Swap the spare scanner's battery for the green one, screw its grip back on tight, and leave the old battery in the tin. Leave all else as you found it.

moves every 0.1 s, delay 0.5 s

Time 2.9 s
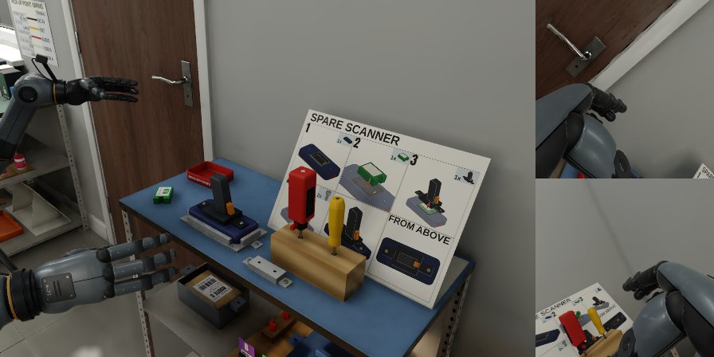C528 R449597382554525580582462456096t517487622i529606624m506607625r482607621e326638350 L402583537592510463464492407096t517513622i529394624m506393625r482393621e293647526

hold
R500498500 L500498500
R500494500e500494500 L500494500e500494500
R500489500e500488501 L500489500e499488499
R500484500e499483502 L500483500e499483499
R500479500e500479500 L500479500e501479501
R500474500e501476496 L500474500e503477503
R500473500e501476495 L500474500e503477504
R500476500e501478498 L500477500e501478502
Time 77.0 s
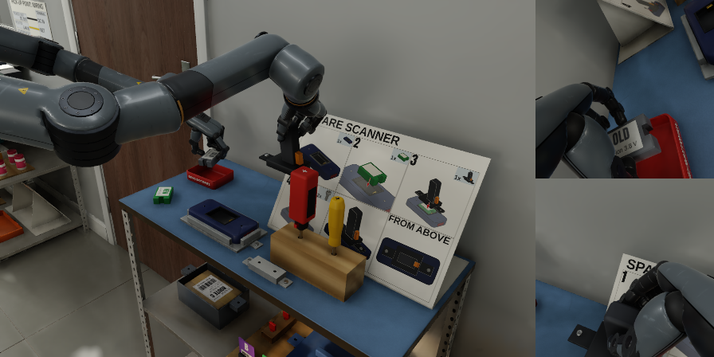C528 R510587474468590530568500574022t517525623i525563625m506563624r486543556e435552391 L458633542506599511405502531023t516480608i526426609m506455564r486458557e347565558

L500509497500501501500
L499520495
L499524496
L500522498
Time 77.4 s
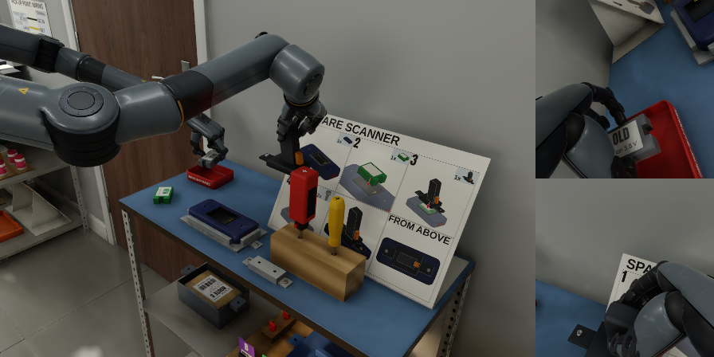C528 R510587473468590530568500574022t517525623i525563625m506563624r486543556e435552391 L458635545507599511407502537023t516480608i526426609m506455564r486458557e348563559

Rt504528491i499487496m500485494 L499518499
L499513499
L500506499
L499502500
L499502500t502493498m500500499r500500499
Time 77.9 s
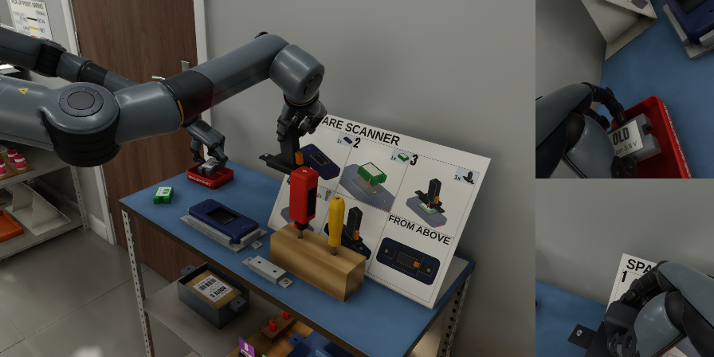C528 R510587473468590530568500574022t517525623i525563625m506563624r486543556e435552391 L458642544506599511408501538023t516480608i526426609m506455564r486458557e349566556

hold
Lt502495498i500505499
Lt500498500i500502500r500500501
L499501500t500501500i500499500m500500501r500500501
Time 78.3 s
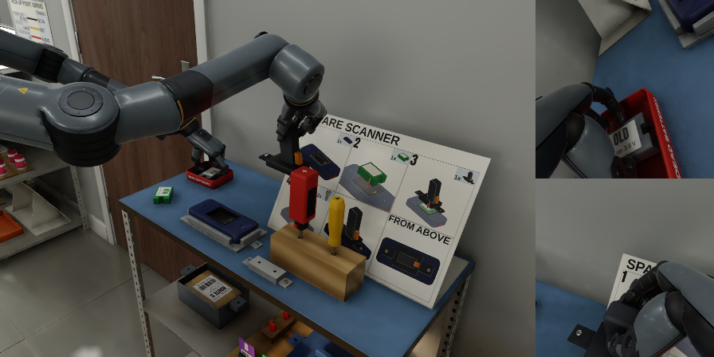C528 R510587473468590530567500574022t518525623i525563625m506563625r486543556e435552391 L458647544506599511408501538023t516480608i526426609m506455564r486458557e350569554

Lt500502501i500499500
L499499500t500503500i500498499
L499491500t500504500i500497499
L500482500t500508504i501493504m500500502r500501501
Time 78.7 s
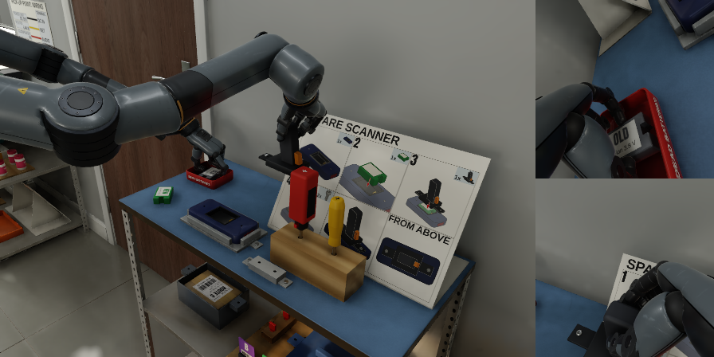C528 R510587473468590530567500574022t518525623i525563625m506563625r486543556e435552391 L458647544506599511408502538023t516480608i526426609m506455563r486458556e350569555

L500474499t500512507i501490508m500501505r500501505
L496471496500498500500t500508506i500494507m500500506r500502506e493486510
L488475487498493501500t500503503i500498503m500500506r500502506
L479482478497487501500i500501500m500500505r500501505
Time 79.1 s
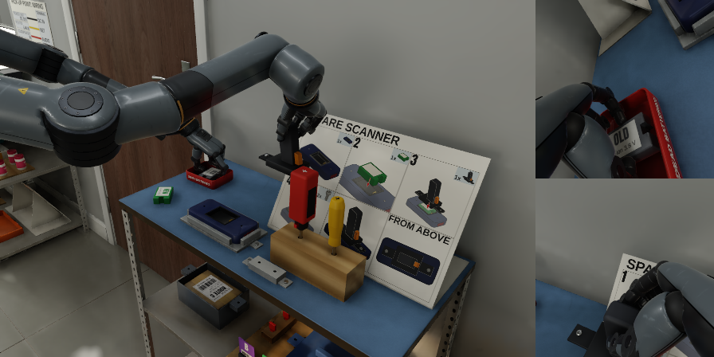C528 R510587473468590530567500574022t518525623i525563625m506563625r486543556e435552391 L458647543506599511408502538024t516480608i527425609m506455564r486458557e350569555

L471491473496484500500t501499500m500501504
R499499500 L467499472496483500500
L465503471495483501500m500500502r500500501
L465504471495483501500m500500501
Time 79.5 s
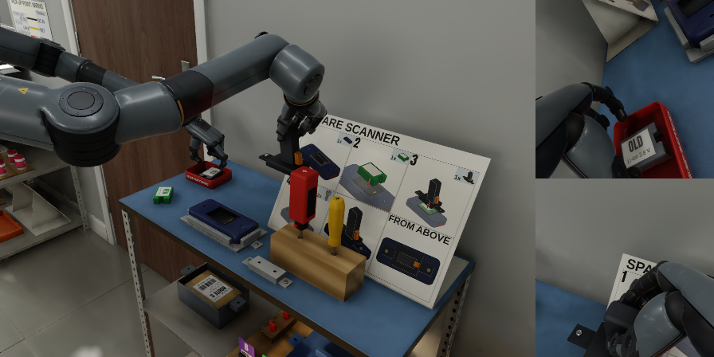C528 R510587473468590530567500574022t518525623i525563625m506563625r486543556e435552391 L457638543506599511407502537039t516491614i527416616m506456569r487459561e348564558

L468503473496484501500
L471503476497486501500
L478503481497490501500
L485502487498493501500
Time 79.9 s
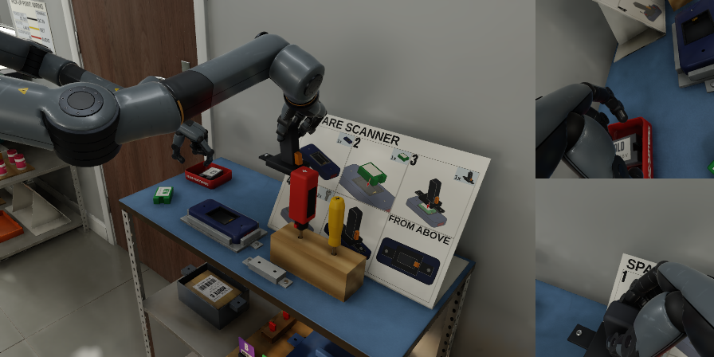C528 R510587473468590530567500574022t518525623i525563625m506563625r486543556e435552391 L446633532504600507401502516037t517490615i527417616m506456574r487460566e336568560

Rt502528491m500485493 L492501493
L497500497500499500500
hold
hold
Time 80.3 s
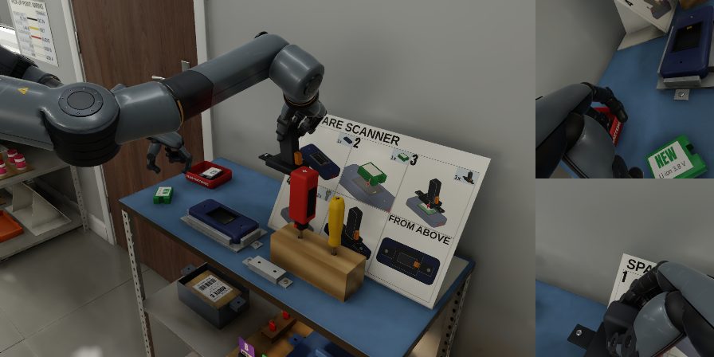C528 R510587473468590530567500574022t518525623i525563625m506563625r486543556e435552391 L432634521502600502400502492037t517490614i527417616m506456575r487460566e326576557

L500510499t500499499i500501499
L500521498500501500500t500497500i500504500m500500499
L500527497t500499498i500502498m500499500e501508494
L500527498t500497500i500503500m500500499
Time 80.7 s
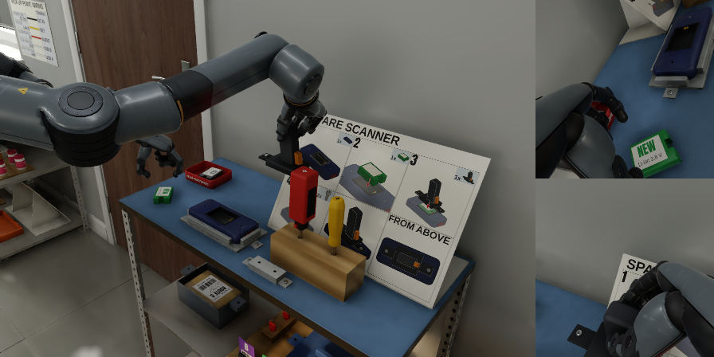C528 R510587474468590530567500574022t517524623i525563625m506563625r486543556e435552391 L428635517501600500401501486037t517490614i527417616m506456575r487460566e323578555

L500522499t500495499i500504499m500500497r500500498
L500517499499500500500t500501499i500499499m500500501r500500501
L500509500m500500501r500500501
Lr500500501
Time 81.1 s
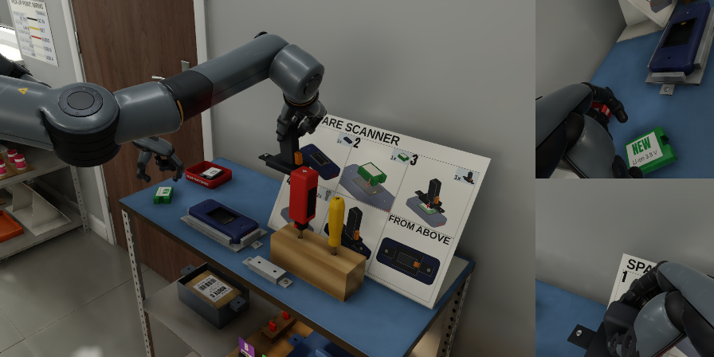C528 R510587474468590530567500574022t517524623i525563625m506563625r486543556e435552391 L428639517501600500401501486036t517489614i527418615m506456575r487460566e323580554

hold
hold
hold
Lt500497496i500503496
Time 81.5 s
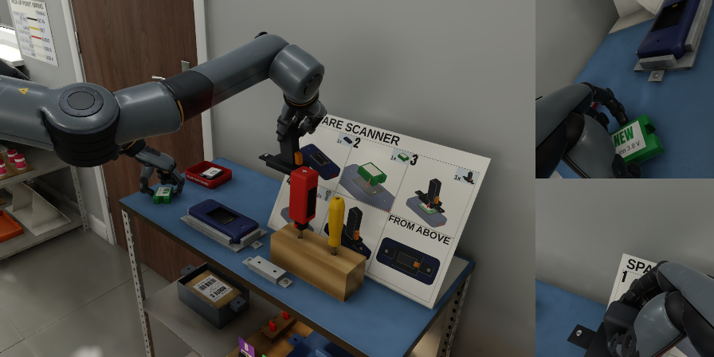C528 R510587474468590530568500574022t517524623i525563625m506563625r486543556e435552391 L428649516501600500401501486030t517486613i527422614m506456573r487460566e323583551

Lt500495495i500505495
Lt500495496
Lt500495498i500504498
Lt500495500i500505500
Lt500495500
Lt500499500i500501500
Lt500496499i500504499m500500498r500500498
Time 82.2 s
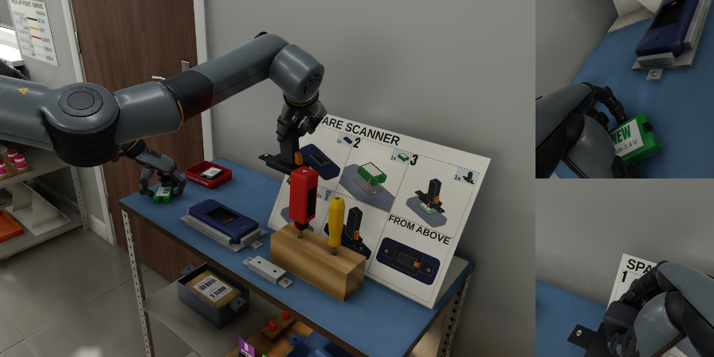C528 R510587473468590530568500574022t517524623i525563625m506563625r486543556e435552391 L428649516501600500401501486031t517486609i527422610m506456575r487460567e323584551

Lt501493498i500507497m500500497r500500497
Lt501491498i500509497
Lt501490498i499510497m500500497r500500497
Lm500500497r500500497
Lm500500497
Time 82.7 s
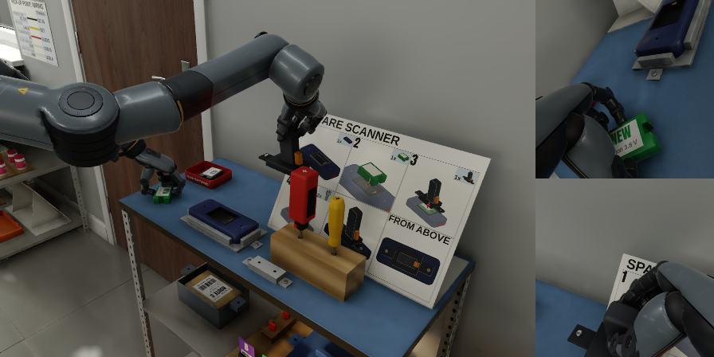C528 R510587473468590530567500574022t517524623i525563625m506563625r486543556e435552391 L428649516501600500401501486025t517482608i527425609m506456575r487460567e323584551

Lm500500497r500500497
hold
Lm500500497r500500497
hold
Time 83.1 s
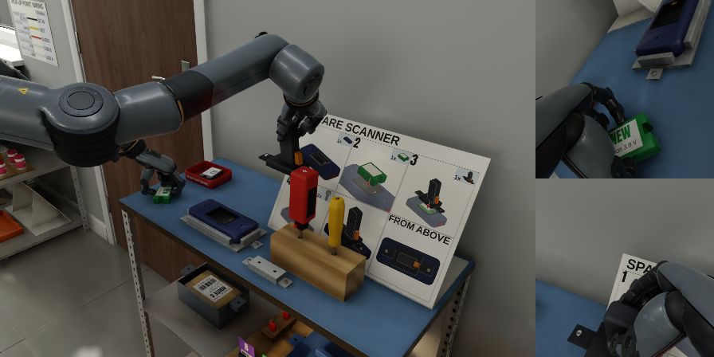C528 R510587474468590530567500574022t517524623i525563625m506563625r486543556e435552391 L428650516501600500401501486023t517481607i526427609m506456571r487460563e323584551

Lm500500497r500499498
hold
L500495500
L500489500m500499499r500499499
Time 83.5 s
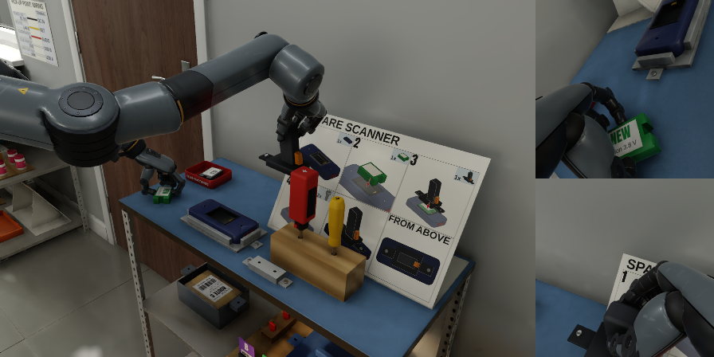C528 R510587474468590530567500574022t517524623i525563625m506563625r486543556e435552391 L428649516501600500401501486023t516481608i526426609m506456567r487460559e323584551

L500481499
Rt501528491 L503474497500498500500
L512471489500493500500
L522471480500488500500
L529473475500484500500e540514481
L531476473501482501500e546512476
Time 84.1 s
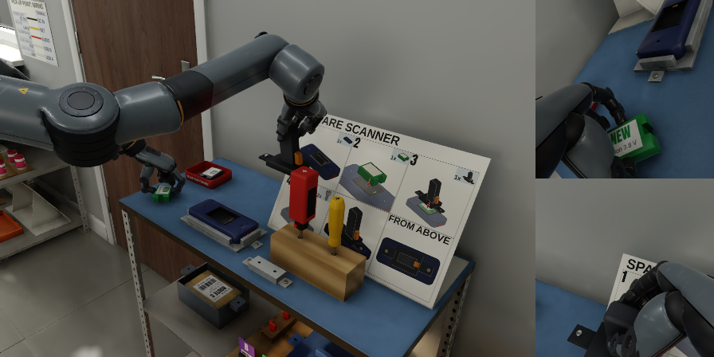C528 R510587474468590530567500574022t517524623i525563625m506563625r486543556e435552391 L428647516501600500401501486023t516480608i526426609m506456564r487459557e323583552

L531479473501483501500
L531483472500483500500
L531492473500482500500
L531500472500482500500
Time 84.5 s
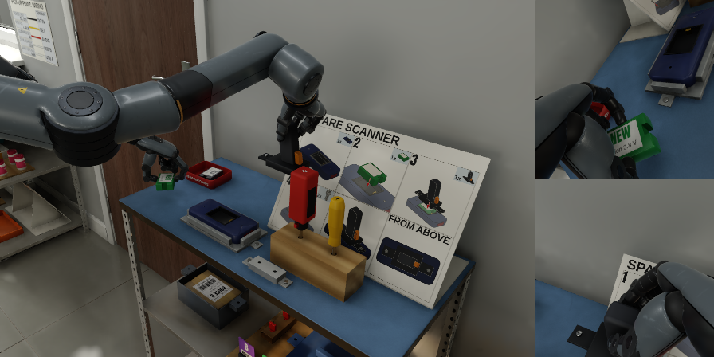C528 R509587474468590530567500574022t516524623i525563625m506563625r486543556e435552391 L433636512502600499403501477023t516480608i526426609m506455564r487458557e329584550

L532509472501482500500
L532516473501483500500
L530518474500484499500e533492458
L526517477500486499500e528489461
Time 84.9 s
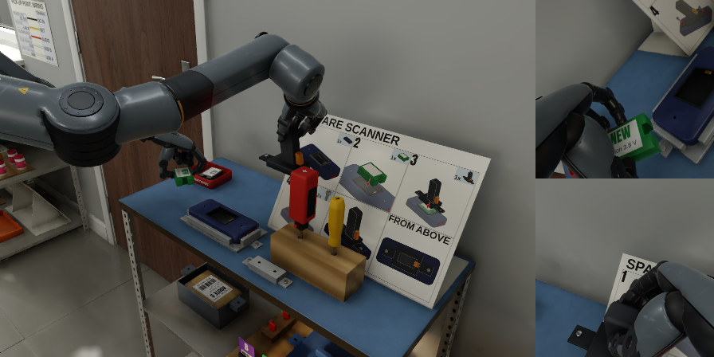C528 R510587473468590530568500574022t516524623i525563625m506563625r486543556e435552391 L446627500501600500412501452023t516480608i526426609m506455564r487458557e348589538

L519513483500489499500e521489468
L513509489500492499500e514492476
L507505495
hold
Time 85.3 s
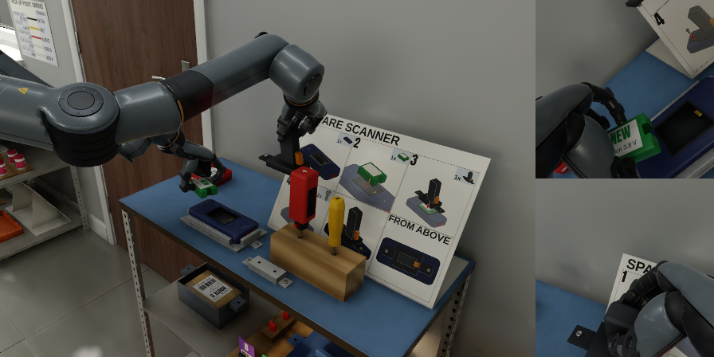C528 R510587473468590530568500574022t516524623i525563625m506563625r486543556e435552391 L460631488500600501428500430023t516480608i526426609m506455564r487458557e365589519

hold
Rt503528491
hold
Lt503491498r500499500
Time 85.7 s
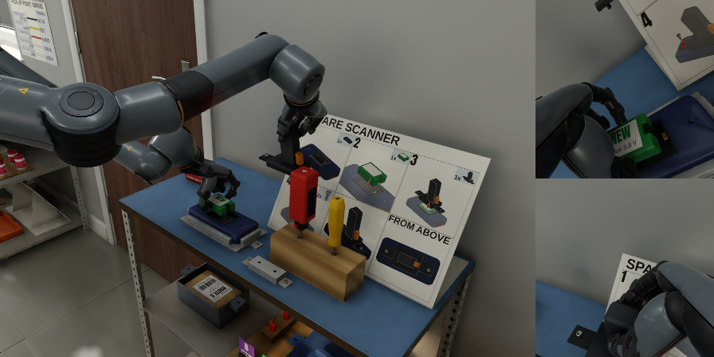C528 R510587473468590530568500574022t516524623i525563625m506563625r486543556e435552391 L469637480500600501442501419023t516480608i526426609m506455564r487458557e375585504

L499501499500499500500
L499504499499498499500
L499506499499498498500
L500507500499498498500
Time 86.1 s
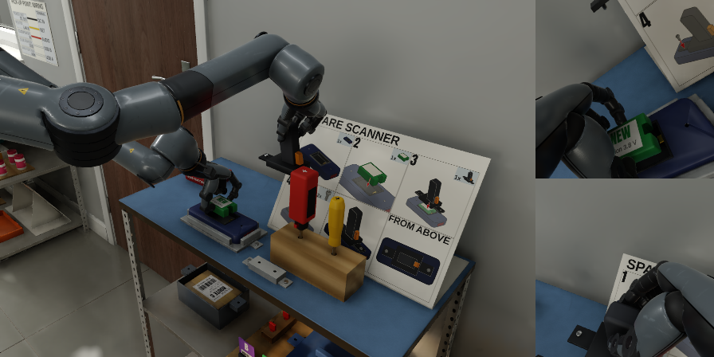C528 R510587474468590530567500574022t516524623i525563625m506563625r486543556e435552391 L469637480501600501442501418023t516480608i526426609m506455564r487458557e375584504

L500507500
L500507500
L500506500
L500506500
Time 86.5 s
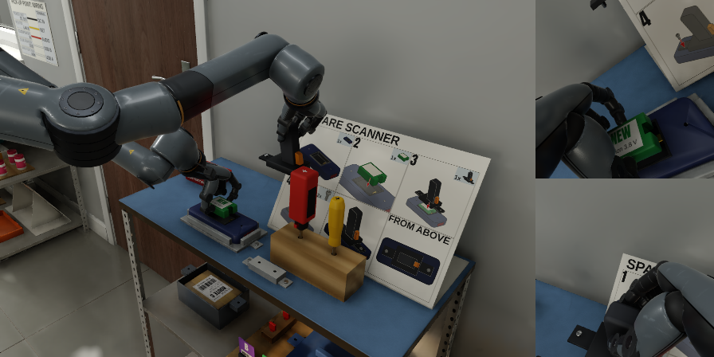C528 R510587473468590530567500574022t516524623i525563625m506563625r486543556e435552391 L469638480501600500443501418023t517481608i526426609m506455564r486457557e375585503

L499505500
hold
hold
Lt501493499i499507498
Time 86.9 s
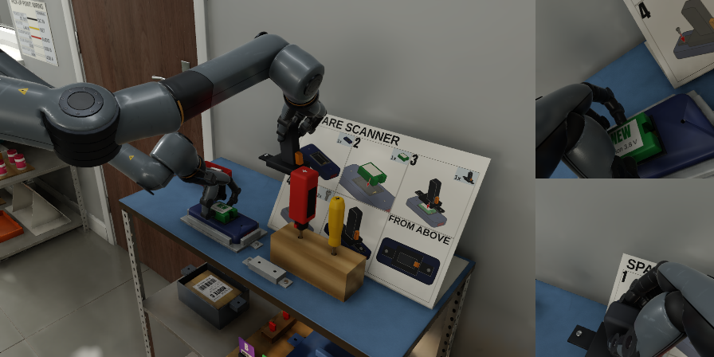C528 R510587474468590530567500574022t516524623i525563625m506563625r486543556e435552391 L469641479503600499445501417023t517481608i526426609m506455564r486457557e374585502

Lt501498500i500503500
Lt500501500i500499500
Rt504528491m500484492 Lt500502500
L500501500t500502500i500498500
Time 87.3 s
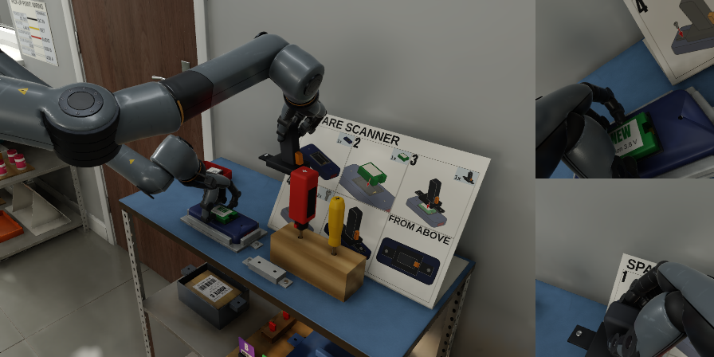C528 R510587473468590530567500574022t516524623i525563625m506563625r486543556e435552391 L469643480503600499445501417023t518481608i526426609m506455564r486457557e374586502

Lt500503500i500498500
Lt500506504i500494504m500500502r500501501
Lt500512511i501488511m500501505r500501505
Lt500509509i501487511m500502507
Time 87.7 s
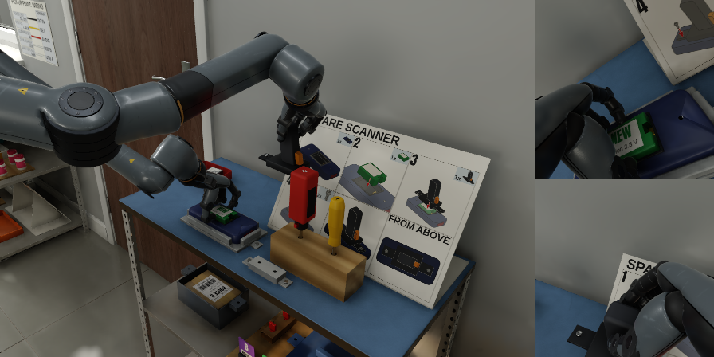C528 R510587473468590530567500574022t516524623i525563625m506563625r486543556e435552391 L469643480503600499445501417025t518481608i527425609m506455564r486457557e374586502

Lt500508507i501491507m500501508r500501505
Lt499508503i500494503r500501505
Lt499508502m500500504r500501505
Lt499509502i500497501m500500502
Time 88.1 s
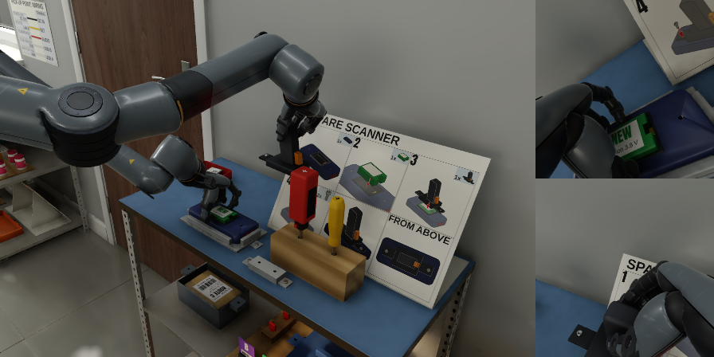C528 R509587473468590530567499574022t517524623i525563625m506562624r486543556e435552391 L469643479503600500445501417031t517486609i527422611m506455565r487458557e374586502

Lt499509502i500503499
R500501500 L498507500t499509502i500504498
R494506501 L498499500t499510502
R487512503 L497488501502500500500t498510501
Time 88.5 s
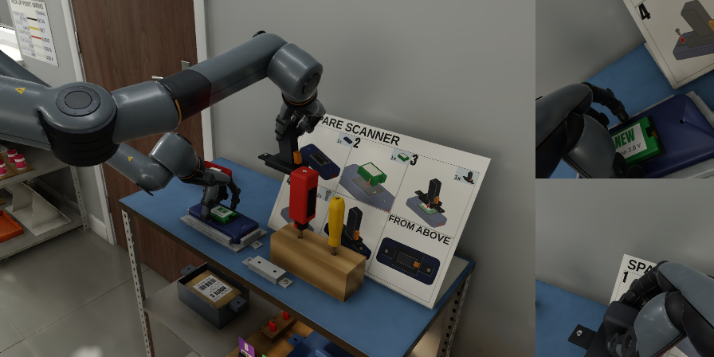C528 R509586473468590530567499574022t517524623i525563625m506562624r486543556e435552391 L469641479504600499445502417038t518489616i527412620m506456573r487459564e374585502

R478517505 L493475508503502497500t499503500
R470521506 L486466516504505495500t500496499
R464524507e490517477 L477466526505507492500t500494499e477508543
R462527509499500500500 L472466533505508491500
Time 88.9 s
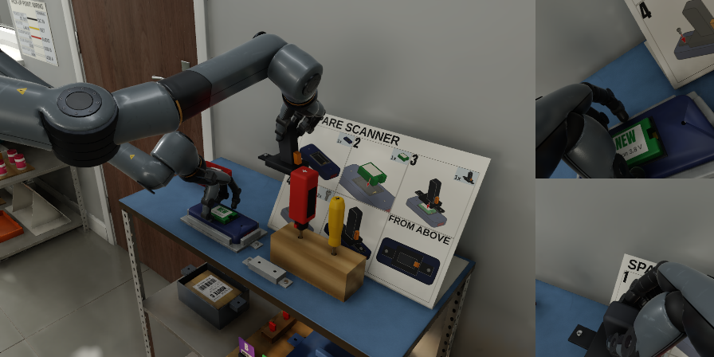C528 R509587474468590530567499574022t517524623i525563625m506562624r486543556e435552391 L469641480503600498445500416039t518491618i527414619m506457575r487460566e374585502

R462529509 L470467536505509490500
R463529509 L471468535505509490500
R466526507 L471468535506509490500e461496544
R470523506 L471468535506509490500e460490543
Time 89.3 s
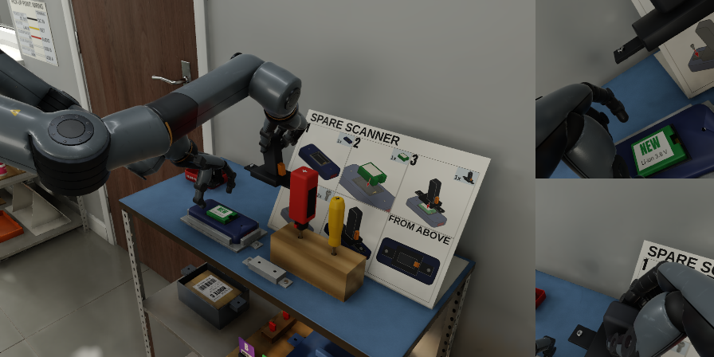C528 R499596476468590530568499574022t517524623i525563625m506562624r486543556e432559384 L466630484508600502441507419044t517496618i527415619m506457575r487460567e371588509

R477517504 L471468535506509490500e457486541
R483512503 L472468534505509490500
R492506501 L474470532505509491500
R498502500 L476473529505508492500
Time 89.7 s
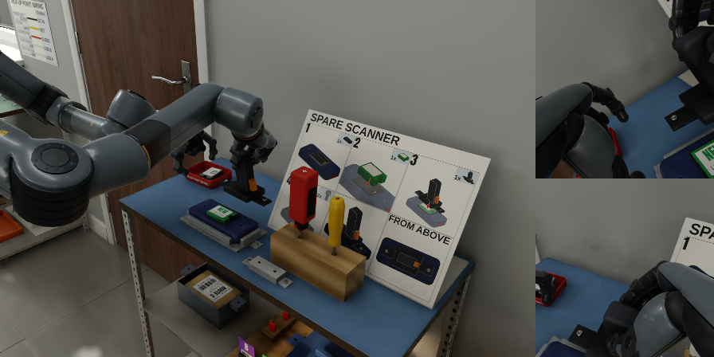C528 R482608480468590529568500574022t518524623i525563625m506562624r486543556e427566376 L454616500524597507433522429041t517493617i527415619m506457575r487460567e356590530

L481479523504506493500
L487485516502504495500e474482514
L494492508e487488508
L498498503
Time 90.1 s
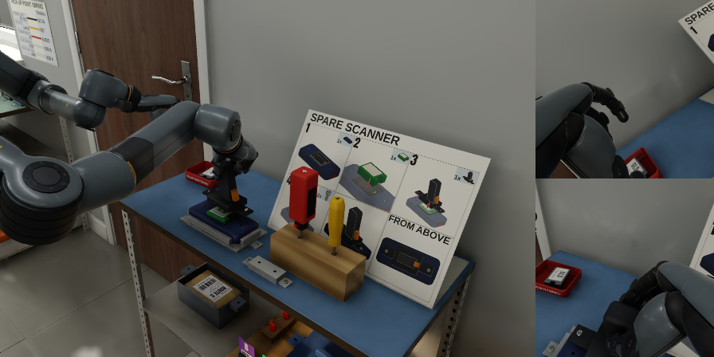C528 R474615482468590529568500574022t518524623i525563625m506562624r486543556e423571373 L442602515540591511429538441041t517493617i527415619m506457575r487460567e338585548

L500500500
Rt502528491m500485493
hold
R499500500
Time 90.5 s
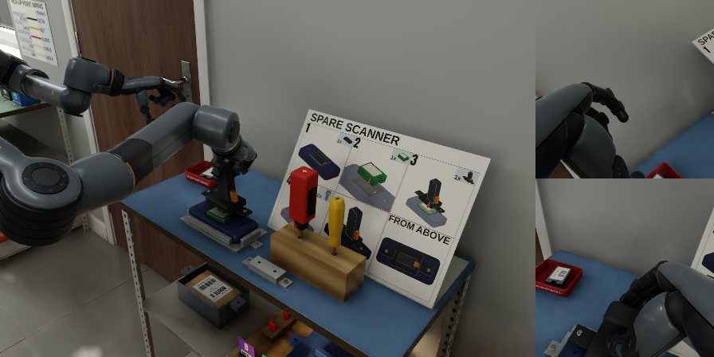C528 R473615482468590529567500574022t518524623i525563625m506562624r486543556e423572373 L435593524549587511428547449041t517493617i527415619m506457575r487460567e322576557

R497503497
R494505494500499500500
R493506493500498500500
R494506493
R497506496500499500500
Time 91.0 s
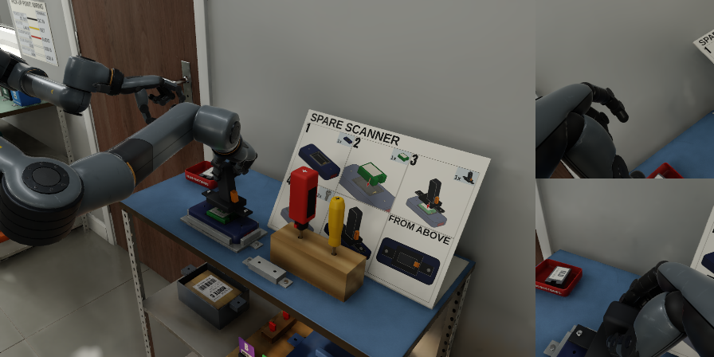C528 R474615482468590529567500574022t517524623i525563625m506562624r486543556e423571373 L435593524548587511428547449041t517493617i527415619m506457575r487460567e321575558

R499505499
R499505500
R500503500
R500502500
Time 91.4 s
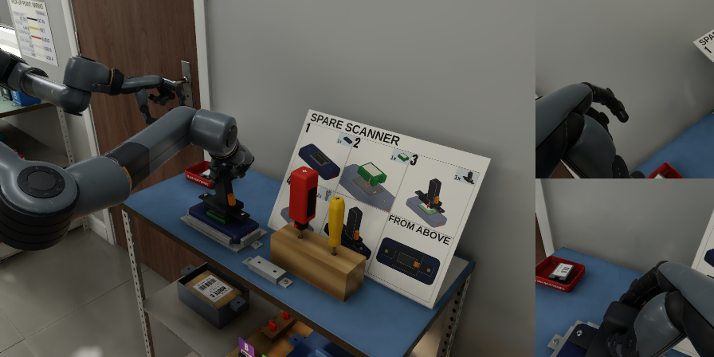C528 R471617480468590529566500575022t517524623i525563625m506562624r486543556e422572371 L435593524548587511428547449041t517493617i527415619m506457575r487460567e321575558

R500501500
R500502499 L500500500
R500502500
R500503500
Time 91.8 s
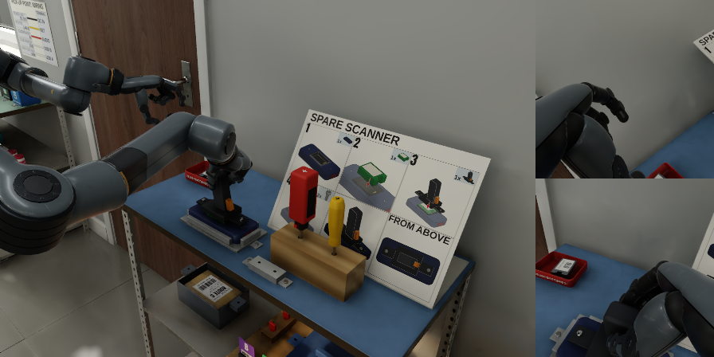C528 R471619479467590529566500575022t517524623i525563625m506562624r486543556e421573370 L435593524548587511428547449041t517493617i527415619m506457575r487460567e321575558

R500503500
R499503500
R499503500
hold
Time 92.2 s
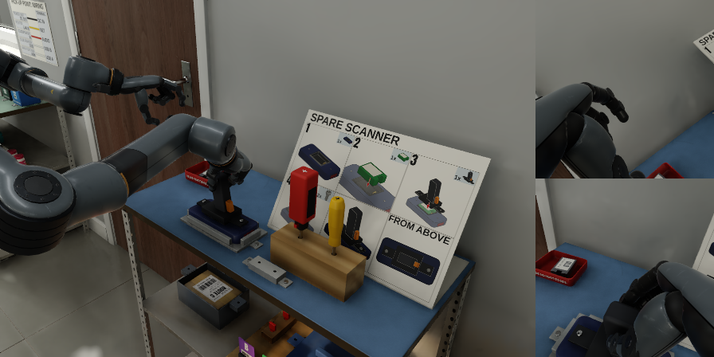C528 R471620479467590528566500575022t517524623i525563625m506562624r486543556e421573371 L435593524548587511428547449041t517493617i527415619m506457575r487460567e321575558

hold
Rt501522494i500490497m500488495
Rt500507498i500497499m500496498
Rt500499500i500501500m500501500
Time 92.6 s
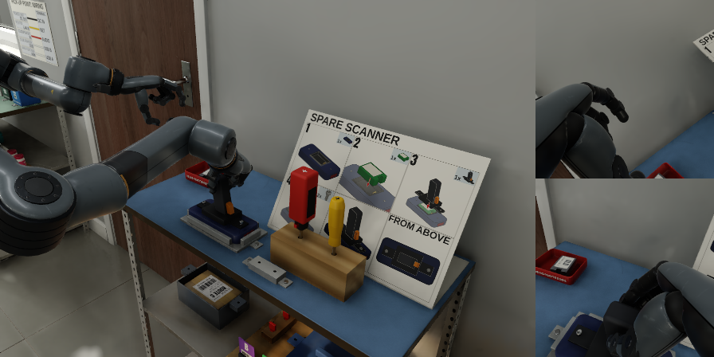C528 R471622479467590529566500575022t517524623i525563625m506562624r486543556e421574371 L435593524548587511428547449041t517493617i527415619m506457575r487460567e321575558

Rt500499500i500501500m500501500
Rt500499500i500502500m500502500
Rt500498500i500502500m500502500
Rt500495500i501507500m500507500r500499502
Rt500490500i501512500m500513500r500499505
R500500500t500487500i502516500m500517500r500499505
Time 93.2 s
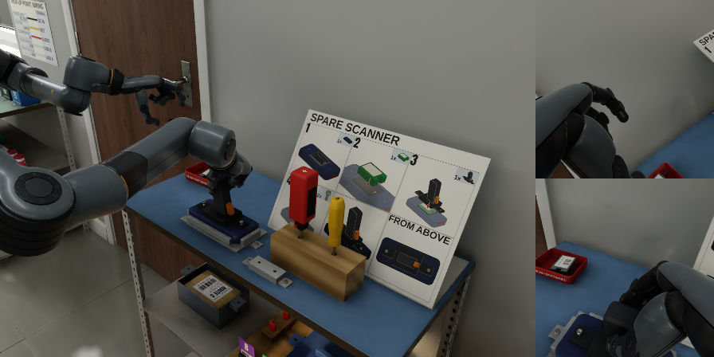C528 R471622479468590529566500575025t517523623i525564625m506564625r486543556e421574371 L435593524548587511428547449041t517493617i527415619m506457575r487460567e321575558

Rt500485500i502517500m500518500r500499505
Rt500483500i502518500m500517500r500499505
Ri501513500m500513500r500499505
Rt500494500r500499504
hold
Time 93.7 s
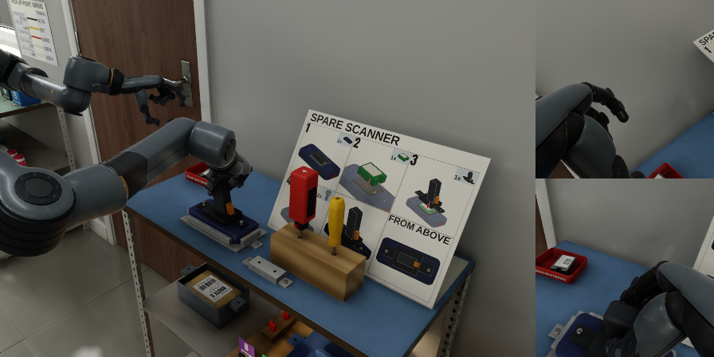C528 R471622479467590528566500575037t517518623i526571625m506571625r487542558e421574371 L435593524548587511428547449041t517493617i527415619m506457575r487460567e321575558

hold
hold
R500498500
R500489500
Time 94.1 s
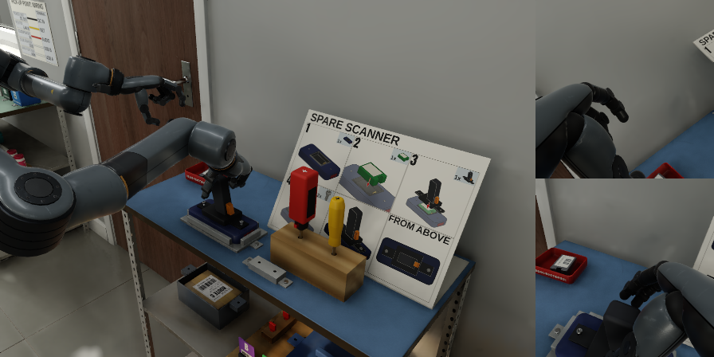C528 R471622479467590528566500575077t517499624i528593625m506592625r487541565e421574371 L435593524548587511428547449041t517493617i527415619m506457575r487460567e321575558

R501477499
R507467495499500498500
R514461490497500496500
R523461483495501495500
R529463477494501494500
